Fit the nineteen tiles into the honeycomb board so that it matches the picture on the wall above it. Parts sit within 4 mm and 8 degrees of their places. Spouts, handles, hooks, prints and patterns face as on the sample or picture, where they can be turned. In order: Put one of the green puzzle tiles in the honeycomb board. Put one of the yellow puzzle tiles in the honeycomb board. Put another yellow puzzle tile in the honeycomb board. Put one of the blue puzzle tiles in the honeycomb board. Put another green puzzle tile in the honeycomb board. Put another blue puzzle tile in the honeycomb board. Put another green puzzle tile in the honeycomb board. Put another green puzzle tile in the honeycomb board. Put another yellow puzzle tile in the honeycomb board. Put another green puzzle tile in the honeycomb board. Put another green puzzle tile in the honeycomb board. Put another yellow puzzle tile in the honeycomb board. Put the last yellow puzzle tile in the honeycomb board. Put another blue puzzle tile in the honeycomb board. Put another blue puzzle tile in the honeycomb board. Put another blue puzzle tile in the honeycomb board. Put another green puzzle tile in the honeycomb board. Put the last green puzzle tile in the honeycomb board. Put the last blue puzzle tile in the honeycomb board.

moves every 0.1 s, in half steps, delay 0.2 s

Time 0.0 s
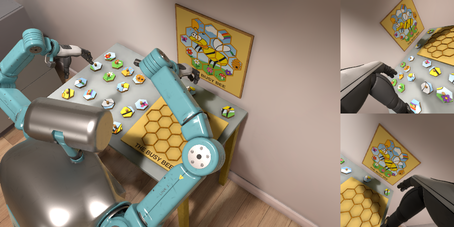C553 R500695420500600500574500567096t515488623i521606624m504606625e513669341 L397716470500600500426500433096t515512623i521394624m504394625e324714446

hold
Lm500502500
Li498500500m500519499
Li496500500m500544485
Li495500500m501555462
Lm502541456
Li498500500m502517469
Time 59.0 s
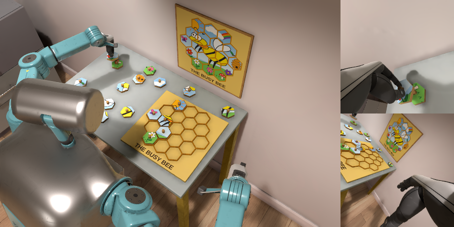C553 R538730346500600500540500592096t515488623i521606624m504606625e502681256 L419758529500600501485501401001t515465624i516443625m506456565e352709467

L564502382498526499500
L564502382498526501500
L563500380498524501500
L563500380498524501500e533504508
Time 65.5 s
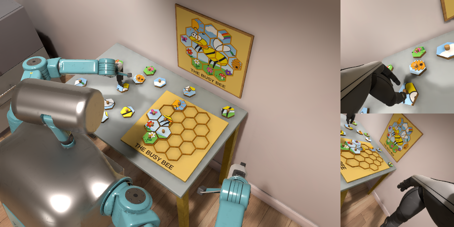C553 R538730346500600500540500592096t515488623i521606624m504606625e502681256 L429767497500600500503500400011t515471624i515435626m506456574e356714467

L500522500t500498500i500503499m500500499
L500516500t500495499i501506499m500500498
Lt500497500i500504500m500500501
Lt500497501m500500501
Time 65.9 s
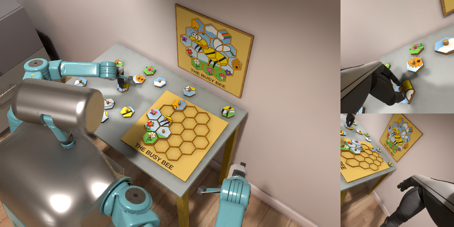C553 R538730346500600500540500592096t515488623i521606624m504606625e502681256 L429771497500600500503500400007t516469624i516439625m506456573e356716467

Li500502501
Lt499496500i500504500
Lt500494500i501505500
Lt500497499i500502499
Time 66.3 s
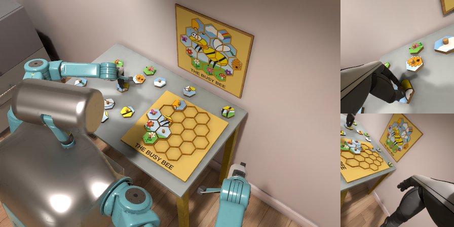C553 R538730346500600500540500592096t515488623i521606624m504606625e502681256 L429771497500600500503500400002t515466625i516442626m506457574e356716467

Lt501493498i501506498m500500499
Lt501490496i502510496m500500497
Lt501489496i502511496
Lm500500497
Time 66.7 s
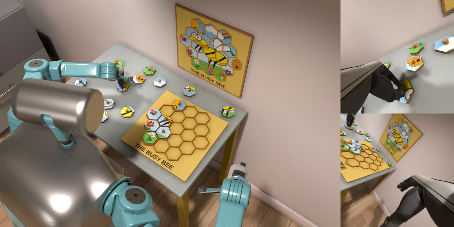C553 R538730346500600500540500592096t515488623i521606624m504606625e502681256 L429771497500600500503500400000t515465624i516442626m506456573e356716467

L500490500t501489497m500500497
L500478500m500500497
L502462499500502500500m500500497
L507452496500508500500
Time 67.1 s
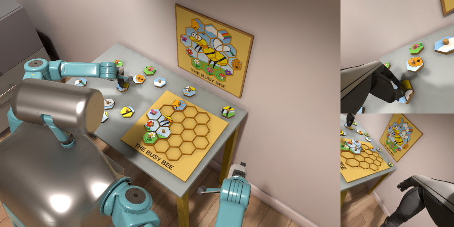C553 R538730346500600500540500592096t515488623i521606624m504606625e502681256 L429768497500600500503500400000t515465624i516443625m506456569e356715467

L523450484500524500500m500500497
L538456471501542502500
L557470458500562500500m500500497e503482503
L569486448500578500500e505486503
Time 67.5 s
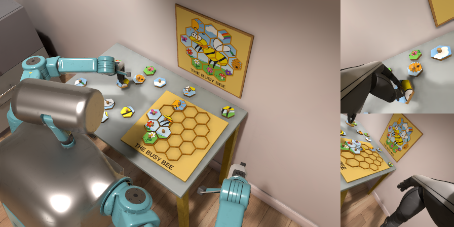C553 R538730346500600500540500592096t515488623i521606624m504606625e502681256 L433759494499600500486500401000t515465624i516443625m506456566e356712467

L574494443500584500500
L576498442499586498500m500499498
L576500444498586499500
L576502444498586499500
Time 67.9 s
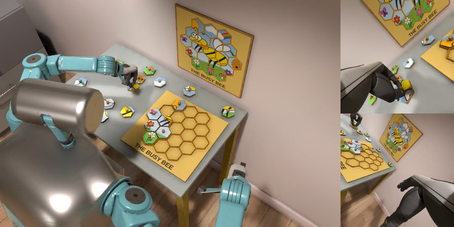C553 R538730346500600500540500592096t515488623i521606624m504606625e502680256 L448757482499600500433500426000t515465624i516443625m506456564e359711468

L578500442499586498500
L578500442499586498500e559496505
L576500444500586500500
L576500444500584500500
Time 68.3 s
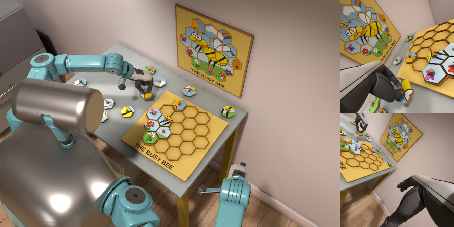C553 R538730346500600500540500592096t515488623i521606624m504606625e503681256 L465758470499600500402499479001t515465624i516443625m506455563e369711469

L576500442499586498500
L576502442499586498500
L576504442500586500500
L574506445500584500500
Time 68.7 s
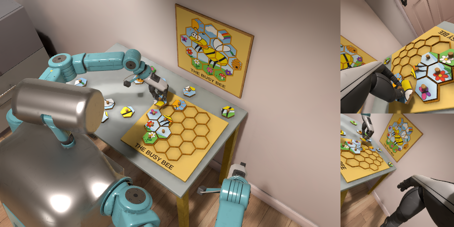C553 R538730346500600500540500592096t515488623i521606624m504606625e502681256 L483758457499600500412500547001t515465624i516443625m506455563e389713466

L564508452499574498500
L550510462501558498500
L531510477502536499500
L516508490502518499500
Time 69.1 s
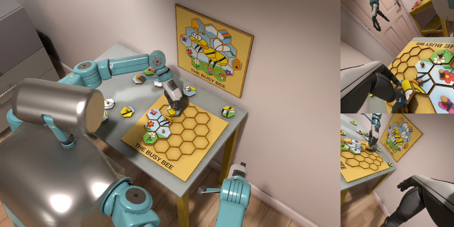C553 R538730346500600500540500592096t515488623i521606624m504606625e502681256 L495760447500600500444500583001t515465624i516443625m506455563e414713455

Lt502489497
hold
L501502502
hold
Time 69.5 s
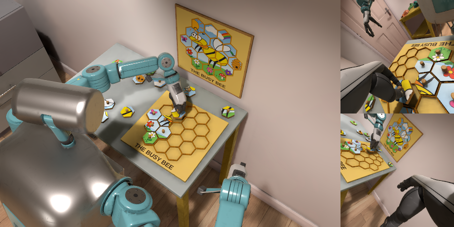C553 R538730346500600500540500592096t515488623i521606624m504606625e502681256 L496760447500600500448500585001t516465625i516443625m506455563e419713451

hold
hold
L497508503500496500500
L495518503500494500500
L497524503500494500500
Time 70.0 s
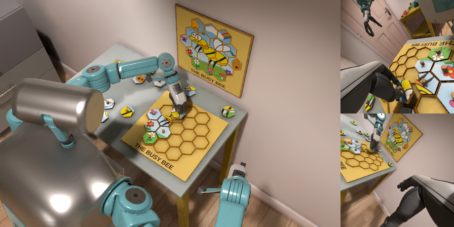C553 R538730346500600500540500592096t515488623i521606624m504606625e502681256 L496761447500600500448500585001t516465625i516443625m506455563e418713451

L499524502
L499520502
L501516502
L500510500
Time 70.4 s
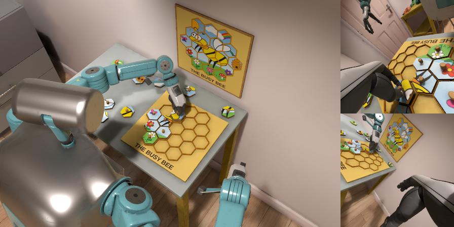C553 R538730346500600500540500592096t515488623i521606624m504606625e502681256 L496766447500600500445500583001t516465625i516443625m506455563e417716452

L500508500t502492498i501508498
Lt500497499i500503499
Lt500501500i500500499
Lt500502500i500499500
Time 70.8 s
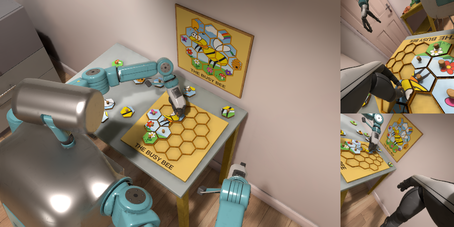C553 R538730346500600500540500592096t515488623i521606624m504606625e502681256 L496768447500600500445500583001t516465625i516442626m506455563e417717451

Lt500502500i500498500
Lt500502500i500498500
Lt500504500i500496500m500500502
hold
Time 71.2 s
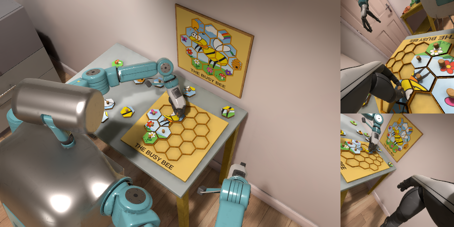C553 R538730346500600500540500592096t515488623i521606624m504606625e502681256 L496768447500600500445500583005t516467625i516440625m506455563e417717451

Li499497500m500501507
Lm500501504
Lt499501500i499498500m500501507
L500494500t500502500i500498500m500500505
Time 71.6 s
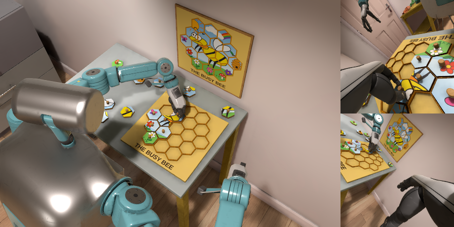C553 R538730346500600500540500592096t515488623i521606624m504606625e502681256 L496768447500600500445500583009t516470625i516436625m506456567e417717451

L500486500i500498500m500500505
L500474500500498500500e498482507
L497468505500496500500e492478510
L490468523500486500500e479482520
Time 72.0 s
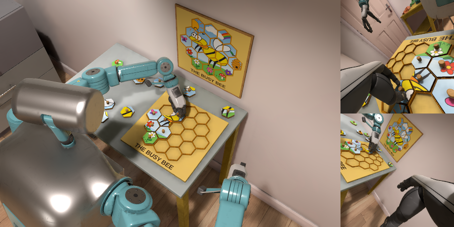C553 R538730346500600500540500592096t515488623i521606624m504606625e502681256 L496765447500600500445500583012t515472625i515434626m506457574e417715452

L480474543500472500500
L468482573500452500500
L456490597500438500500
L449496613500430500500
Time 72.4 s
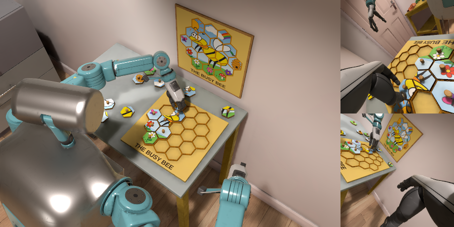C553 R538730346500600500540500592096t515488623i521606624m504606625e503680256 L492759456500600500429500570013t515472625i515433626m506457574e408713458

L449500617500426500500e416492535
R500500500 L449500617500424500500e422490527
L446500616500424500500e433488522
L448500615500424500500e444486515
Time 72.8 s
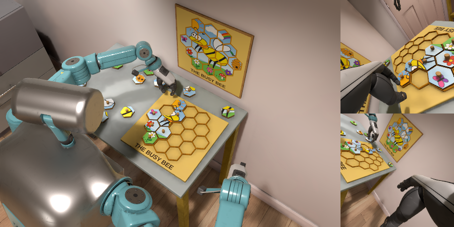C553 R538730346500600500540500592096t515488623i521606624m504606625e502681256 L482759477499600500405499531013t515472625i515433626m506457574e391711466

L449500617500424500500e457486509
L449506617500424500500e472488505
L448514613500426500500
L456518599502436499500
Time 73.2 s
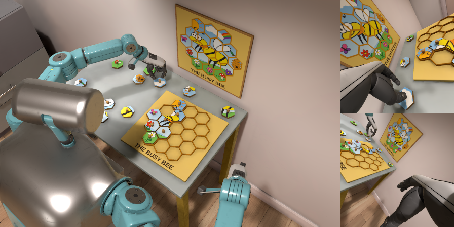C553 R538730346500600500540500592096t515488623i521606624m504606625e502681256 L471759502500600499403499476013t515472625i515433626m506457574e382709468

L465522580502448499500
L478522549501466502500
L490518523501484502500
L498510507
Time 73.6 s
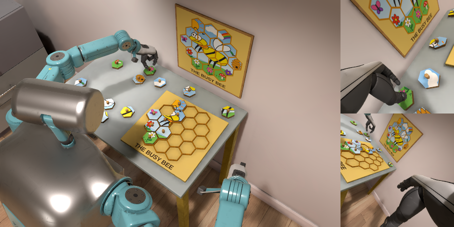C553 R538730346500600500540500592096t515488623i521606624m504606625e502681256 L462763522500600499423499436013t515472625i515433626m506457574e383709468

L501506502502498499500
hold
L499502498500500500500
hold
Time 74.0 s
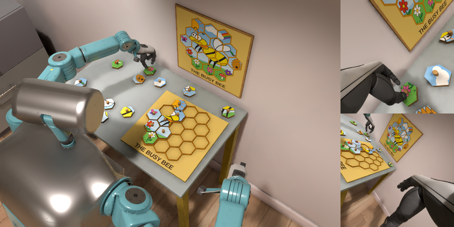C553 R538730346500600500540500592096t515488623i521606624m504606625e502681256 L462765523500600500425500434013t515472625i515433626m506457574e383710468

hold
hold
L500508500
L500518500t500498500i500503500
L500526500t500494499i500504499
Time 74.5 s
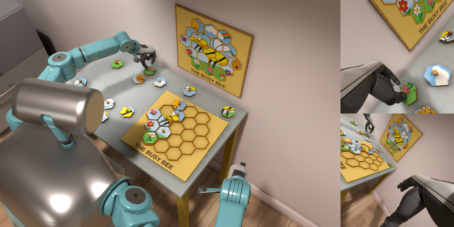C553 R538730346500600500540500592096t515488623i521606624m504606625e502681256 L461765523500600500425500434013t515472625i515433626m506457574e383710468

L500524500t500498500i500502500
L500520500
L500516500t500498500i500501500
Lt500495500i500505500
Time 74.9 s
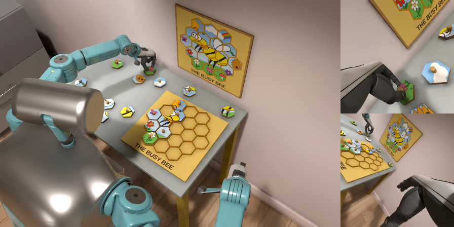C553 R538730346500600500540500592096t515488623i521606624m504606625e502681256 L461771523500600500425500434009t515470625i515436625m506457574e384713467

hold
Lt499495500i500505500
Lt500501500i501505500
Lt500499499i500501499
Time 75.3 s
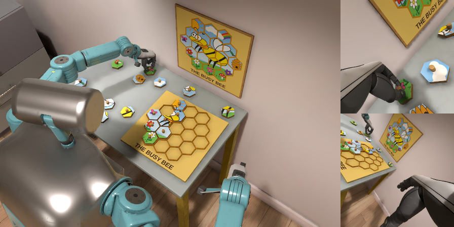C553 R538730346500600500540500592096t515488623i521606624m504606625e502681256 L461771523500600500425500434002t515465625i516440626m506456574e384713467

Lt501494498i501505498
Lt501489497i501507498m500500497
Lt501488496i502509497
L500490500t501489497i502510497m500500497
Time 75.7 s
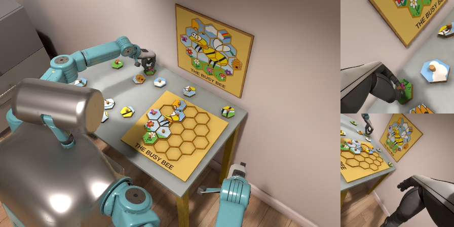C553 R538730346500600500540500592096t515488623i521606624m504606625e502681256 L461771523500600500425500434000t515464624i516442625m506456572e384713467

L500478500m500500497
L499462498500502500500m500500497
L501452489500504500500m500500497
L505450465500512500500e475472507
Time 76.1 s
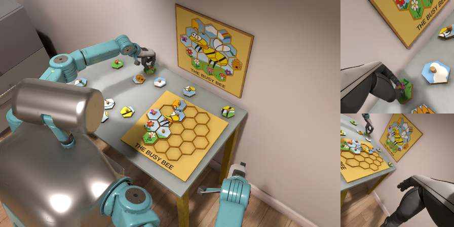C553 R538730346500600500540500592096t515488623i521606624m504606625e502681256 L461767523500600500425500434000t516464624i517442625m507456569e383711468

L510456437500520500500m500500497e467474507
L514472407498528501500e464484505
L517486386498536501500
L518496375500540500500m500500497
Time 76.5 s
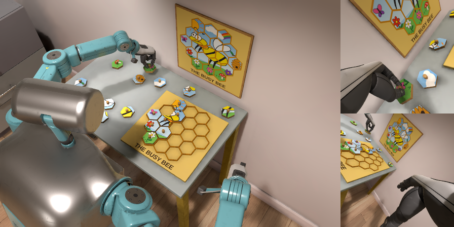C553 R538730346500600500540500592096t515488623i521606624m504606625e502680256 L463758511500600500416500445000t516464624i517442625m507456566e377707469

L519498371500542500500
L521500370498542501500
L519502371498540501500e502500499
L519502371498540501500e510500499
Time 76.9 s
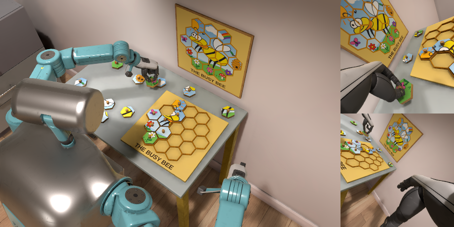C553 R538730346500600500540500592096t515488623i521606624m504606625e503681256 L468757481500600501403500475000t516463624i517442625m507456563e372708469

L520498373498542501500e520502499
L522500372498542501500e531504498
L522500372498540501500e536504496
L520500373498540501500e544506494
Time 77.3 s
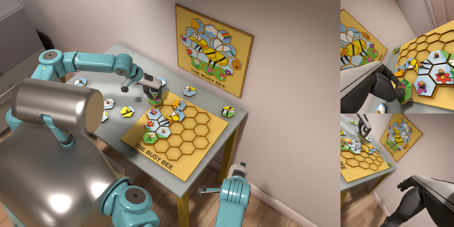C553 R538730346500600500540500592096t515488623i521606624m504606625e503680256 L472757457500600501400500501000t516463624i517442625m507456563e376708469

L518502373498540501500e552506492
L520504373498540501500e559506488
L519504377499540498500
L517508392499536498500
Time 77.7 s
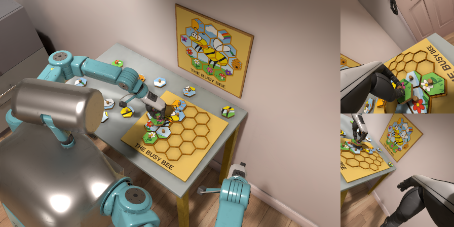C553 R538730346500600500540500592096t515488623i521606624m504606625e503680256 L476758426500600500406499534000t516463624i517442625m507456563e387709467

L512510414498528501500
L508510446498516501500
L503508474500508500500
hold
